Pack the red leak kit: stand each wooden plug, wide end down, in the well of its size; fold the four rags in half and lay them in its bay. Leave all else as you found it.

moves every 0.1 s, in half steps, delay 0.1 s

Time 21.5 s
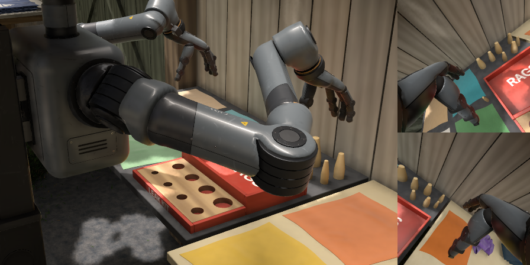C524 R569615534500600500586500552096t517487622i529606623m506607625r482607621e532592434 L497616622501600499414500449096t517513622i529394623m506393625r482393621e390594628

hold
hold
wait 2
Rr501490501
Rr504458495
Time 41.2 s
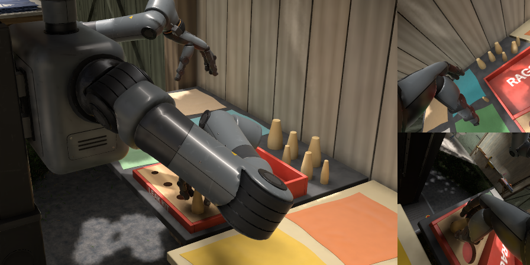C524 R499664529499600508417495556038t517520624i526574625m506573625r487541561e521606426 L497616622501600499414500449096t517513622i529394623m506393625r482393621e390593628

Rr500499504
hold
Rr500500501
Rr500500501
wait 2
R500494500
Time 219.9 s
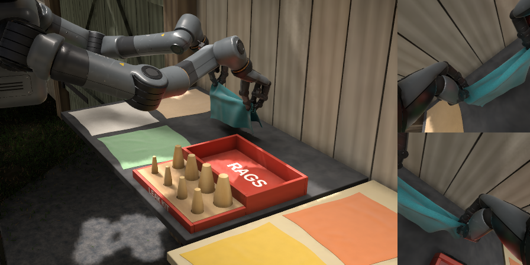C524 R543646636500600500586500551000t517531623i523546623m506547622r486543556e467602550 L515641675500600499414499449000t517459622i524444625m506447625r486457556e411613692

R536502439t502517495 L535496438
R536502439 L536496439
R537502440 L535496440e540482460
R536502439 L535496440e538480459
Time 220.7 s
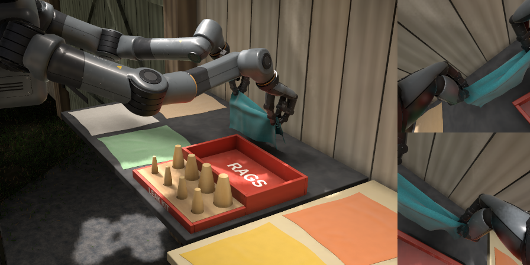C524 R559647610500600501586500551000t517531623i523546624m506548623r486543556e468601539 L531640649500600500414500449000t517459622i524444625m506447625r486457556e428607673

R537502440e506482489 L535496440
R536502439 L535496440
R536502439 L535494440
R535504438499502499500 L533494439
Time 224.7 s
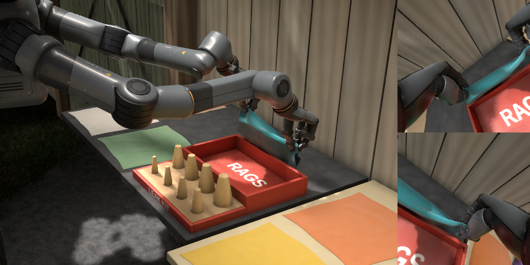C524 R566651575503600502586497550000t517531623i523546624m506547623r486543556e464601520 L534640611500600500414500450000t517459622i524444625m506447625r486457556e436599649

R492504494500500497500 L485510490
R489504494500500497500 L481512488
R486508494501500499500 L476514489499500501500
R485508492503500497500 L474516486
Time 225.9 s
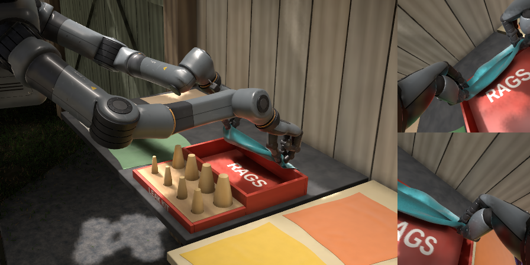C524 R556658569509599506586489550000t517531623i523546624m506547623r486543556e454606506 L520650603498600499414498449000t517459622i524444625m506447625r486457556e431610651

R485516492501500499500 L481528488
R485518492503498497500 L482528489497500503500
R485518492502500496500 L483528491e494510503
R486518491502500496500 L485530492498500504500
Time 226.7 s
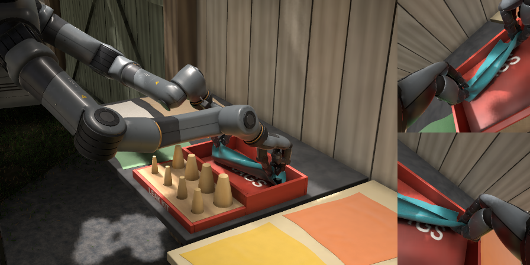C524 R550665565514599508585484550000t517531623i523546624m506547623r486543556e448610500 L513662599493600496414492450000t517459622i524444625m506447625r486457556e428615651

R497504500 L496510498
L496506498
L497502500
hold
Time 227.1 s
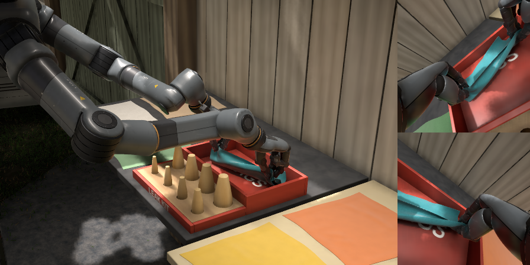C524 R549666565514599509585483550000t517531623i523546624m506547623r486543556e447611500 L512664598493600495414492450000t517459622i524444625m506447625r486457556e427616651

hold
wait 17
R499500499
R496502498 L499502499
R490504495499500501500 L496504498
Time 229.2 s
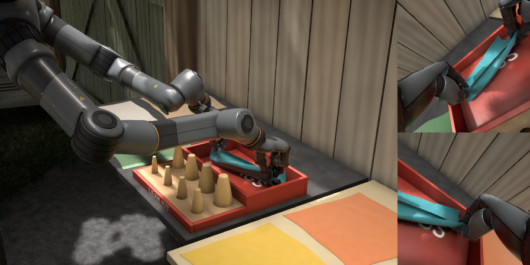C524 R549666565514599509585483550000t517531623i523546624m506547623r486543556e447611500 L512664598493600495414492450000t517459622i524444625m506446625r486457556e427616651

R488506492497500503500 L494508497
R483510491496500504500 L493510496500500503500
R482512489497500506500 L490514495
R478512488497500508500e495488486 L486518494499500501500
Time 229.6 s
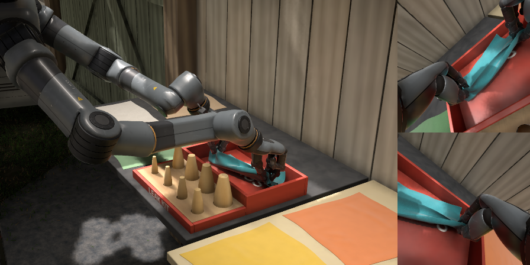C524 R546668563512599507586486550000t517531623i523546624m506547623r486543556e446610498 L511666598492600495414491450000t517459622i524444625m506446625r486457556e427617650

R476512486497500508500 L485522492
R476510486494500508500 L483520491
R478510488494500508500 L485518490
R482506489496500507500 L489512494
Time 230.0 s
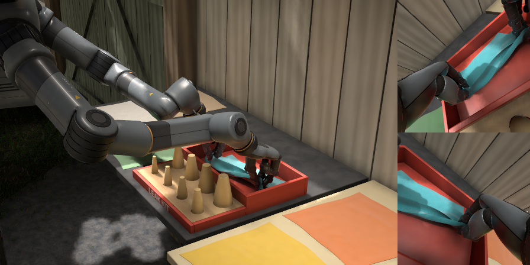C524 R541670560506600503586493550000t517531623i523546624m506547623r486543556e444609495 L507671596491599495414490450000t517459622i524444625m506446625r486457556e425619650

R485506492496500507500 L496506498
R490502495497500506500
R496500498498500504500
R499500499 L499500499
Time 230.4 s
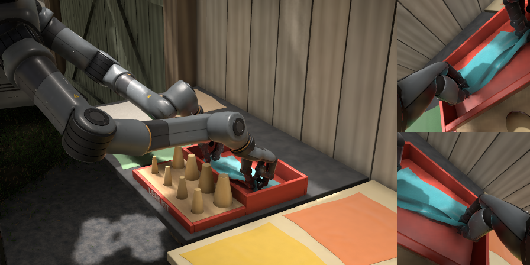C524 R538672559502600501586498550000t517531623i523546624m506547623r486543556e444607494 L507672595492600495414490450000t517459622i524444625m506446625r486457556e424620650

hold
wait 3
Rt502515495i500495497m500498498r500500501
Rt501505498i501508501m500509501r500498504
Rt500494500i502519502m500518501r500500506
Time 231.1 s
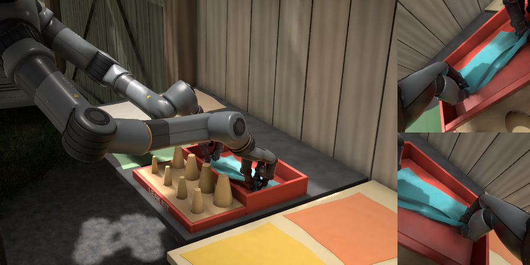C524 R538672558501600501586499550000t517531623i523546623m506547623r486543557e444607494 L506672595491599495414490450000t517459622i524444625m506446625r486457556e424620650

Rt500489500i502525501m500520501r500498508
Rt500488501i502521499m500518501r500499507
Ri501512499
hold
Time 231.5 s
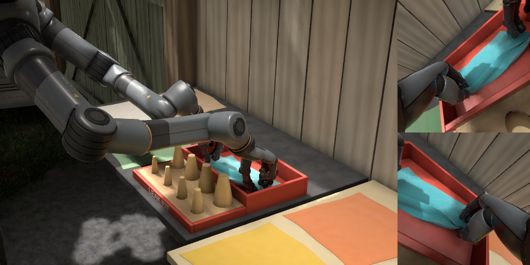C524 R538672558501600501586499550024t517525623i525565625m506565624r487541564e444607494 L506672595491599495414490450000t517459622i524444625m506446625r486457556e424620650

Ri500501500
hold
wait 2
R499498499
R496496498
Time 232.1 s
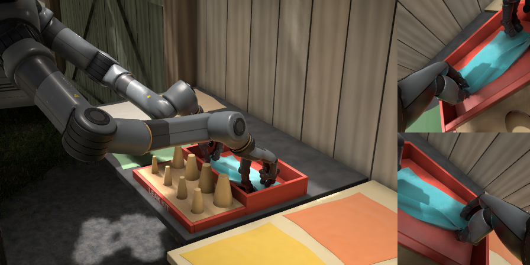C524 R538672558501600501586499550036t517520623i526573625m506573624r487541567e444607494 L506672595491599495414490450000t517459622i524444625m506447625r486457556e424620650

R496492498
R496488498
R494484497
R493480498
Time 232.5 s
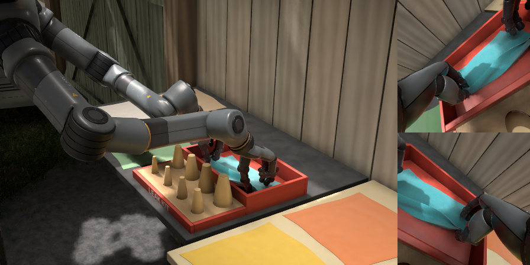C524 R537670558501600501586498550036t517520623i526573625m506573624r487541567e444606493 L506672595491599495414490450000t518459622i524444625m506447625r486457556e424620650

R494476500
R494474505
R497474508
R497476511
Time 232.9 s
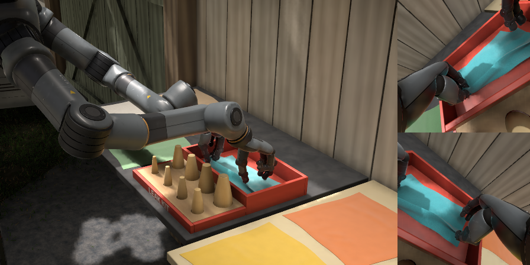C524 R536665558501600501587498550036t517520623i526573625m506573624r487541567e443604491 L506672595491599495414490450000t518459622i524444625m506447625r486457556e424620650

R498484513
R501492510
R501496507
hold
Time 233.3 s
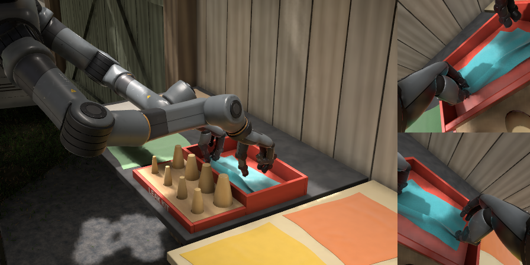C524 R536662561501600501586498550036t517520623i526573625m506573624r487541567e444603492 L506672595491600495414490450000t518459622i524444625m506447625r486457556e424620650

hold
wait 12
R499502499t500503500i500499500m500499500
R499506496t501508499i500496499m500497499r500500498
R497510494500504500500t500502500i500499500m500499500r500499500
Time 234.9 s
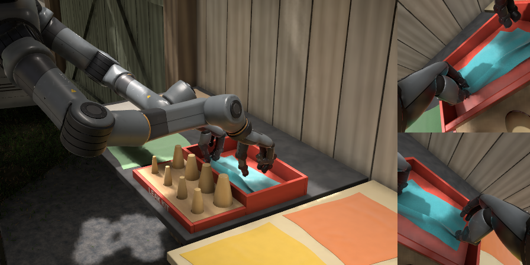C524 R536662560501600501586499550034t517522623i526572625m506573624r487541567e444603492 L506672595491599495414490450000t518459622i524444625m506447625r486457556e424620650

R497514491501506499500t500498500
R498518489501506499500r500500501
R498522489500506500500
R497528491500506500500
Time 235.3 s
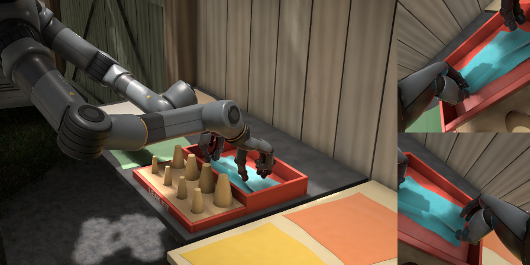C524 R535665559502600501588498547033t517522623i526572625m506572624r487540567e442605491 L506672595491599495414490450000t518459622i524444625m506447625r486457556e424620650

R499528493
R499526496500502500500
R499520499
R499512501
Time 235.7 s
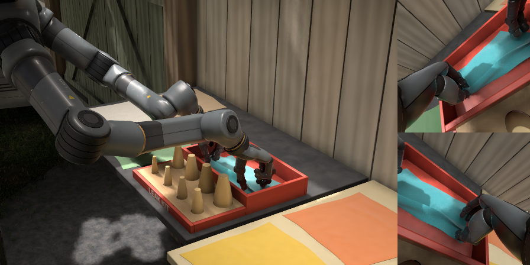C524 R535671557502600501590498544034t517521623i526572625m506572624r487540567e441607492 L506672595491599495414490450000t518459622i524444625m506447625r486457556e424620650

R500506500
R500504500
hold
hold
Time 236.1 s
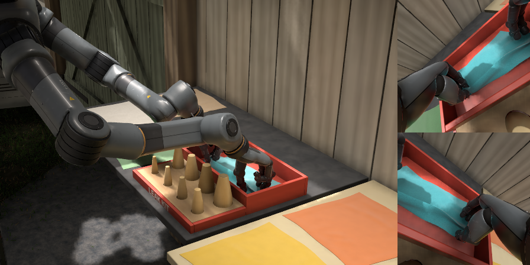C524 R535673557502600501590498544034t517521623i526572625m506572624r487540567e441608492 L506672595491599495414490450000t518459622i524444625m506447625r486457556e424620650

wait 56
R501500501500500497500
R503502503502500496500
R501506501
R500506500500500497500
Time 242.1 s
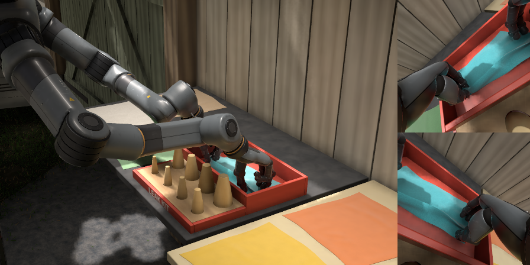C524 R535673557503600502589496545034t517521623i526572625m506572624r487540567e441609492 L506672595491599495414490450000t518459622i524444625m506447625r486457556e424620650

R500504500500500497500
hold
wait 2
R500502500
hold
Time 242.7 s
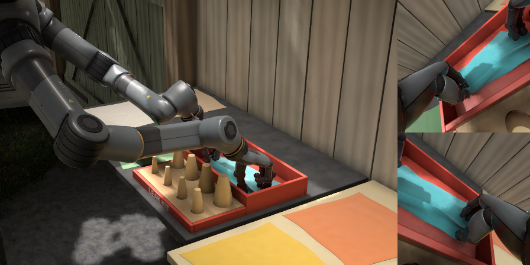C524 R535674557505600502589495544034t517521623i526572625m506572624r487540567e440610493 L506672595491599495414490450000t518459622i524444625m506447625r486457556e424620650

R500502500
hold
hold
Rt500501501
hold
R500502500
R500504500
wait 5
Rt500500499
hold
hold
hold
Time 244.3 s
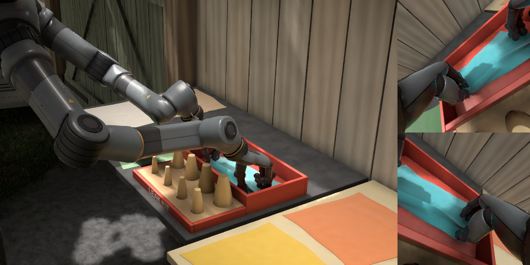C524 R536674557505600502589495544034t517522623i526572625m506572624r487540567e440610493 L506672595492600495414490450000t518459622i524444625m506447625r486457556e424620650

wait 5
Rt500501501
hold
hold
Rt500505500i500495500m500496500
R503504500t500506499
R504504502t500506499i500495500m500496500
R504504502501500501500t500505500i500495500m500496500
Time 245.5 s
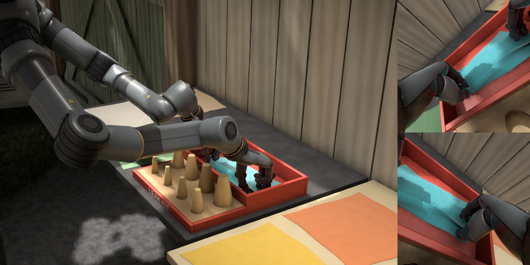C524 R536674558505600502589495544026t517526624i525567625m506568624r487540567e440610493 L506672595492600495414490450000t518459622i524444625m506447625r486457556e424620650

R503504503i500495500m500496500
R503504503499500501500t500503500i500495500m500496500
R504504502t500505500i500495500m500496500
R504504502i500495500m500496500
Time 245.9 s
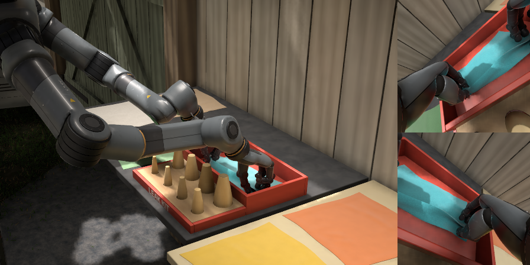C524 R536674558503600502590496544017t516529624i525562625m506564624r487540567e441610494 L506672595492600495414490450000t518459622i524444625m506447625r486457556e424620650

R503504503t500505500i500495500m500495500
R503504503t500505500i499495500m500495500
R501504501499500501500t501506500i499495500m500495500
Rt501506500i499494500m500495500
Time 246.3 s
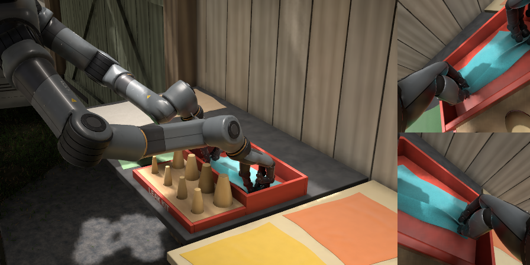C524 R537674558503600501590496544007t516534624i524556625m506558624r487540567e442610494 L506672595492600495414490450000t518459622i524444625m506447625r486457556e424620650

Rt500506499i499494499m500495500
Rt500507500i499494499m500495500
R500504500t500505500m500494500
Rt501503499m500494500
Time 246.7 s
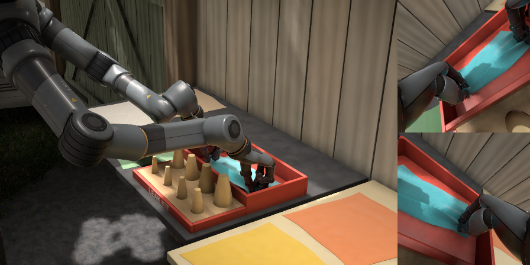C524 R537674558503600501590497544000t516536625i524552625m506553625r487540567e442610494 L506672595492600495414490450000t518459622i524444625m506447625r486457556e424620650

Rt501508498m500497499
Rt501513496i499493498m500496497r500500498
Rt502517495i499492497m500495496r500500497
Rr500500497
Rr500500497
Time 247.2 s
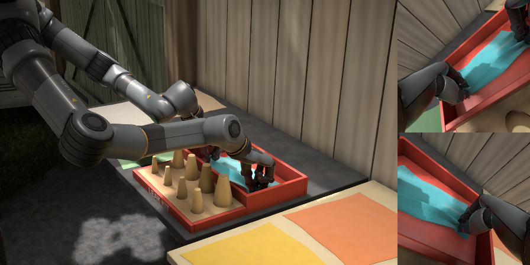C524 R537674558503600501590497544000t516536625i524551625m506551625r487540565e442610494 L506672595492600495414490450000t518459622i524444625m506447625r486457556e424620650

Rr500500497
Rr500500497
Rr500500497
Rr500500497
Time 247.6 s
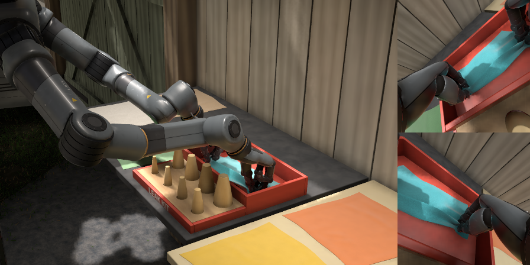C524 R537674558503600501590497544000t516536625i524550625m506551625r487540561e442610494 L506672595492600495414490450000t518459622i524444625m506447625r486457556e424620650

hold
Rr500501498
hold
Rr500501499
Rr500501499
Rr500501499
Rr500501499
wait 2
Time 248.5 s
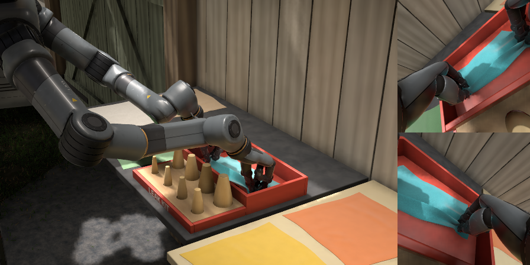C524 R537674558503600501590497544000t516536625i524550625m506551625r486542557e442610494 L506672595492600495414490450000t518459622i524444625m506447625r486457556e424620650

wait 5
R499504499t503521493i499491496m500493496
R500502497t503525491i499489496m500491495 L501500501
R501498499 L501498501
R500492500t503525491 L501496501
R501486501 L504492502501500499500
R501482501 L506486503
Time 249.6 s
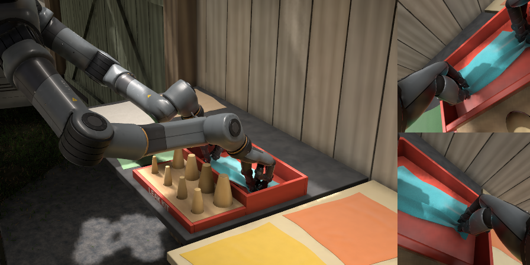C524 R537673558503600501590497544000t516537625i524551625m506551624r486543556e442610494 L507671595492600495414490450000t518459622i524444625m506447624r486457556e425620650

R503478503 L507480504501500499500
R503474503500498500500 L508478506502500496500
R504474502e509480495 L511476506
R504474502500498503500 L511476506503500497500e510486507
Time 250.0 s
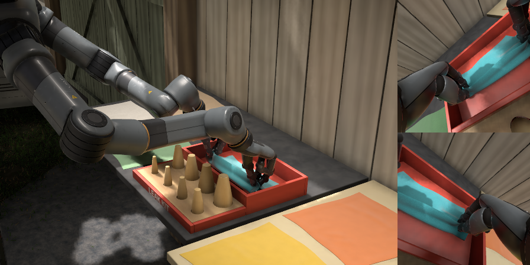C524 R538668559503600501589497545000t516537625i524551625m506551624r486543556e443608494 L509667596494600496414493449000t518459622i524444625m506447625r486457556e425619650

R503474503 L510476505503500497500
R503476503500498500500 L508476506
R503480503500496500500 L508480506500500497500
R504480502 L508482506
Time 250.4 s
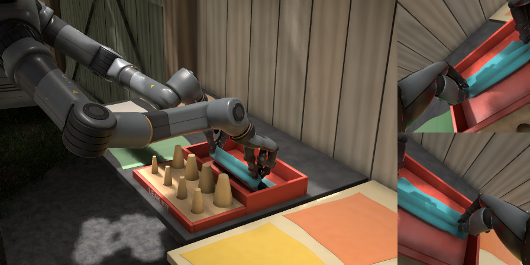C524 R539663559502600501589498546000t516537625i524551625m506551624r486543556e445604493 L511662598495600497414495449000t518459622i524444625m506447625r486457556e427616651

R504484502 L507486504501500499500
R501490501499500501500 L506488503501500499500
R500494500
R500496500 L501496501
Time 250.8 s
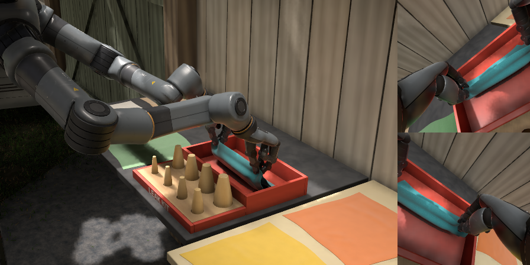C524 R539660559501600501588499547000t516537625i524551625m506551624r486543556e445603493 L512659598497600498414496449000t518459622i524444625m506447625r486457556e428615652

R500496500
hold
hold
hold
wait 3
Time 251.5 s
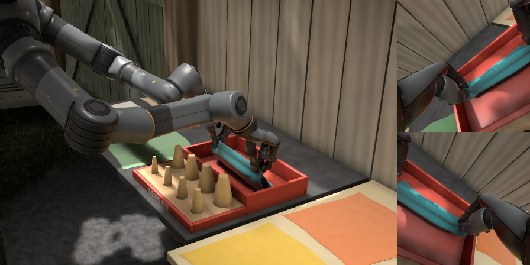C524 R539659559501600500588499547000t516537625i524551625m506551624r486543556e446602493 L512659599497600498414496449000t518459622i524444625m506447625r486457556e428615652

hold
hold
hold
hold
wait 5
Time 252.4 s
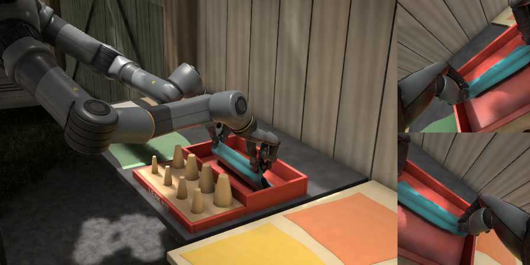C524 R539660559501600500588499547000t516537625i524551625m506551624r486543556e446602493 L512659599497600498414496449000t517459622i524444625m506447625r486457556e428615652

hold
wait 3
R501498501 L500496500
R503494503 L501494501
R503488503 L506490503
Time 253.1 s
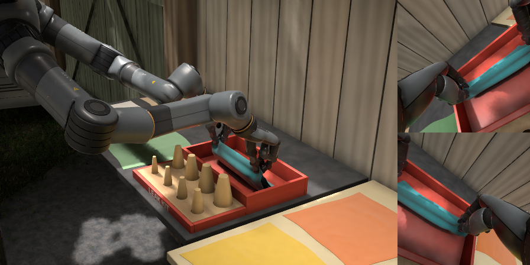C524 R539659559501600500588499547000t516537625i524551625m506551624r486543556e446602493 L512659599497600498414496449000t517459622i524444625m506447625r486457556e428615652

R506482503500498500500 L507484504
R510476505 L508478506501500499500
R511472506 L510474507
R512466508 L514468509
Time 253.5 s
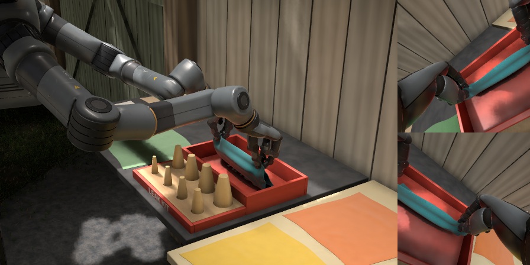C524 R541656560501600501588499548000t516537625i524551625m506551624r486543556e447601494 L514656600497600499414497449000t517459622i524444625m506447625r486457556e429614652

R514462509500498500500 L517462509
R515456510 L518458511500500497500
R517452512499498501500 L519454512
R519452512499498501500 L521454513501500499500
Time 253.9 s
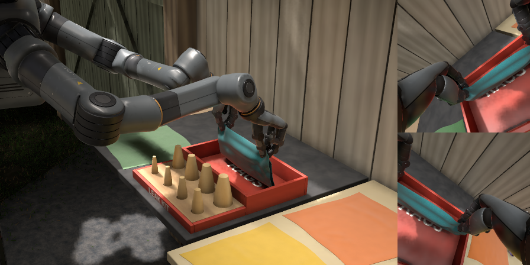C524 R544648562501600501587499549000t516538625i524551625m506551624r486543556e450599495 L518648602498600499414498449000t517459622i524444625m506447625r486457556e431610652

R522454512 L524456514501500499500
R528458515500498500500 L528462515e514468500
R533466521 L533466521501500499500
R539480524 L540476525
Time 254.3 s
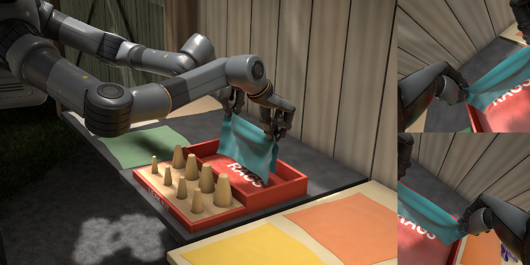C524 R549638565500600500587500550000t516538625i524551625m506551624r486543556e455596500 L523639605499600500414499449000t517459622i524444625m506447625r486457556e434605652

R543490526 L544488527
R544496527500500500500 L544494527499500499500
R544498527 L544496527
R546500526 L544498527
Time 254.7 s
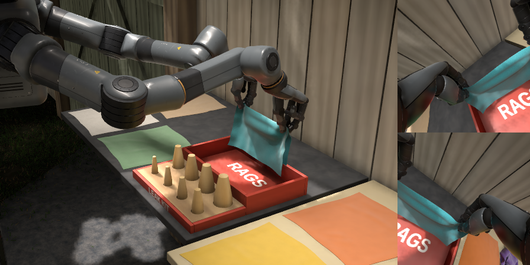C524 R558635570500600500586500550000t516538625i524551625m506551624r486543556e461595509 L532636610499600500414499449000t517459622i524444625m506447625r486457556e436599649

R546500526 L544500527
R542502527 L542502524e508464471
R536508524 L537504523e507462469
R528514518 L529510519e501472469
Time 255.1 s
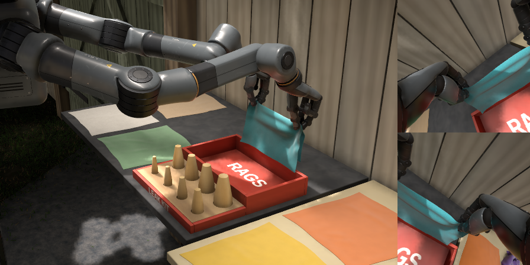C524 R568635576500600500586500550000t516538625i524551625m506551624r486543556e467594522 L542636616499600500414499450000t517459622i524444625m506446625r486457556e438592643

R519520512500500500500 L519516515e500482467
R511520506 L511518506500500497500e499494476
R503520500 L506516503e499500487
R500512500 L501512501e500502494
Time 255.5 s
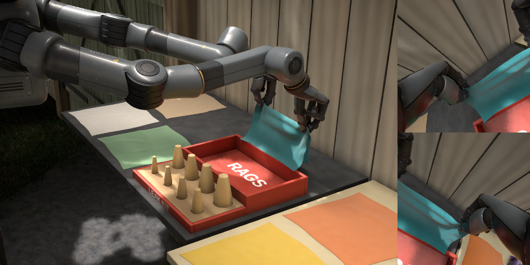C524 R572639579499600500586501551000t516538625i524551625m506551624r486543556e469593531 L546640619500600500414500450000t517459622i524444625m506446625r486457556e438587636

R500508500 L500506500e500498497
L499504499e503500500
hold
hold
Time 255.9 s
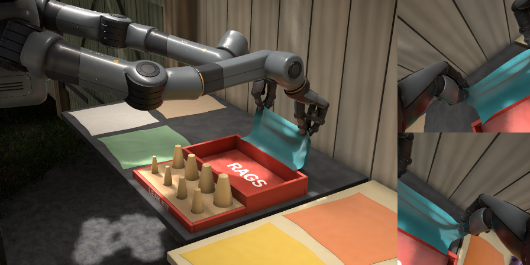C524 R572641579500600500586500550000t516538625i524551625m506551624r486543556e469594531 L546642618500600500414500450000t517459622i524444625m506446625r486457556e438587636

hold
hold
hold
hold
